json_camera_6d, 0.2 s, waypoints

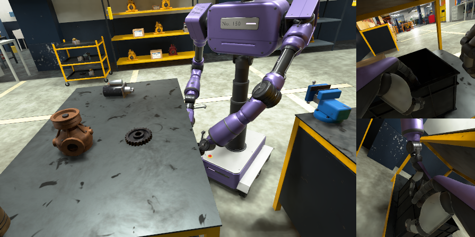R 88 160 1691, -2 97 22, -24 21 -95, 64, tips 26 37 218, 37 127 220, 7 127 220, -22 128 213, -48 132 191. L 9 332 1540, -10 62 77, 99 1 12, 41, tips 27 -48 218, 36 -115 220, 7 -115 219, -22 -116 213, -48 -119 191. Camera 1539, -7 -86 -50
{"right": {"position": [0.088, 0.160, 1.691], "rotation": [0.971, 0.075, -0.227, -0.238, 0.209, -0.949], "gripper": 0.064, "thumb": [0.026, 0.037, 0.218], "index": [0.037, 0.127, 0.220], "middle": [0.007, 0.127, 0.220], "ring": [-0.022, 0.128, 0.213], "little": [-0.048, 0.132, 0.191]}, "left": {"position": [0.009, 0.332, 1.540], "rotation": [-0.068, -0.781, 0.621, 0.993, 0.008, 0.119], "gripper": 0.041, "thumb": [0.027, -0.048, 0.218], "index": [0.036, -0.115, 0.220], "middle": [0.007, -0.115, 0.219], "ring": [-0.022, -0.116, 0.213], "little": [-0.048, -0.119, 0.191]}}

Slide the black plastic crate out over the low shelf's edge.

{"right": {"position": [0.088, 0.160, 1.691], "rotation": [0.971, 0.075, -0.227, -0.238, 0.209, -0.949], "gripper": 0.064, "thumb": [0.026, 0.037, 0.218], "index": [0.037, 0.127, 0.220], "middle": [0.007, 0.127, 0.220], "ring": [-0.022, 0.128, 0.213], "little": [-0.048, 0.132, 0.191]}, "left": {"position": [0.009, 0.332, 1.540], "rotation": [-0.068, -0.781, 0.621, 0.993, 0.009, 0.120], "gripper": 0.034, "thumb": [0.027, -0.052, 0.218], "index": [0.036, -0.110, 0.220], "middle": [0.007, -0.110, 0.219], "ring": [-0.022, -0.111, 0.213], "little": [-0.048, -0.113, 0.191]}}
